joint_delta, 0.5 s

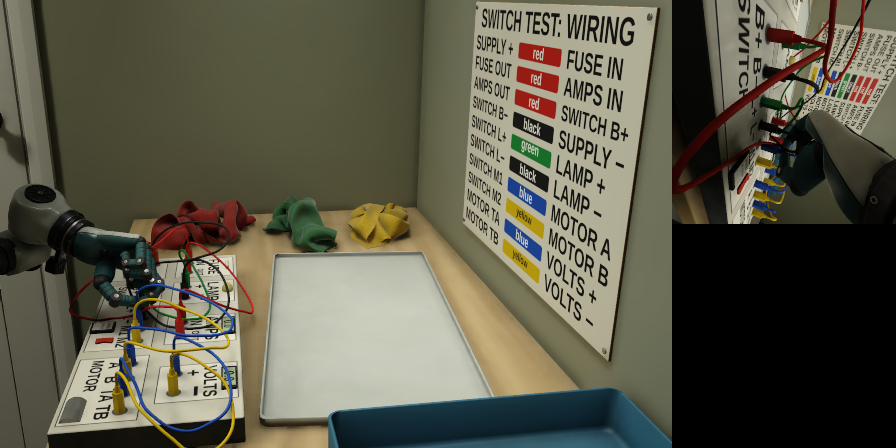R joints -18 20 113 -46 -83 16, 270 -480 75, -37 -77 -52, 90 -43 0, 0, tips 15 38 106, 19 52 108, 6 45 63, -10 43 56, -22 42 51. Torso joints 348. Base. Camera -321 -1237 503, 78 55 -31, 57 -82 0

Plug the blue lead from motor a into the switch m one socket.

R491493475490522523500t504516491i503485489m500500500r500500500l500500500 B500500500
